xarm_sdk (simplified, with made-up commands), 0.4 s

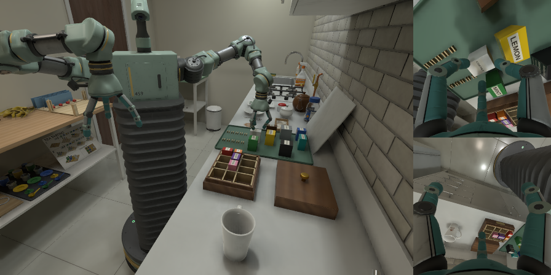R 422 -121 283, 0 0 -100, -70 71 0, 142, tips 0 -82 146, 71 41 146, -71 41 146. L 158 543 97, 1 0 -100, 55 83 0, 52, tips 0 34 146, 29 -17 146, -29 -17 147. Base. Camera 1082 -7 533, -86 25 -44, 27 96 1
right.set_servo_cartesian([422.4, -121.0, 282.9, -179.8, 0.1, -135.2])
right.set_gripper_position(850)
right.move_thumb(0.0, -82.3, 146.1)
right.move_index(71.1, 41.1, 146.3)
right.move_middle(-71.4, 41.2, 146.2)
left.set_servo_cartesian([158.1, 542.9, 97.4, -180.0, 0.4, 146.3])
left.set_gripper_position(310)
left.move_thumb(0.0, 34.1, 146.3)
left.move_index(29.1, -17.0, 146.5)
left.move_middle(-29.4, -17.0, 146.7)
base.move(0.0, 0.0, 0.0)

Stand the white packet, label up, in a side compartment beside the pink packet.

right.set_servo_cartesian([422.3, -121.2, 283.0, -179.8, 0.1, -135.2])
right.set_gripper_position(847)
right.move_thumb(0.0, -82.0, 146.0)
right.move_index(71.1, 40.9, 146.4)
right.move_middle(-71.4, 41.1, 146.3)
left.set_servo_cartesian([158.1, 543.5, 95.6, -180.0, 0.3, 146.4])
left.set_gripper_position(312)
left.move_index(29.1, -17.1, 146.4)
left.move_middle(-29.9, -16.9, 146.7)
base.move(-0.1, -0.1, 0.0)
